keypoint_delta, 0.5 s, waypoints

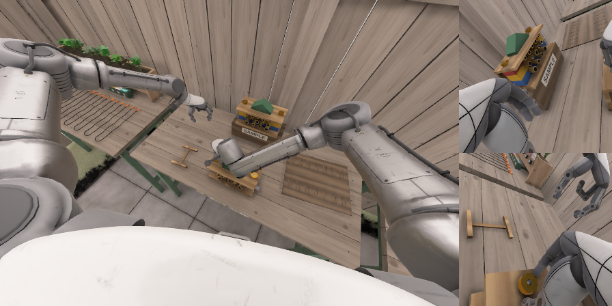R -56 643 400, 0 100 1, -39 -1 92, 22, tips 14 25 134, 16 79 135, 7 47 80, -11 44 71. L -146 569 593, 1 100 0, -95 1 -31, 59, tips 12 -13 134, 26 -88 135, 7 -88 135, -11 -44 72. Base. Camera 769, 0 83 55, 100 0 0

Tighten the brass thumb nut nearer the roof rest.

R499481496495500503499500495t500501501i501494500m500500500r500500500 L501500500503500502495500499t500500500i500500500r500500500
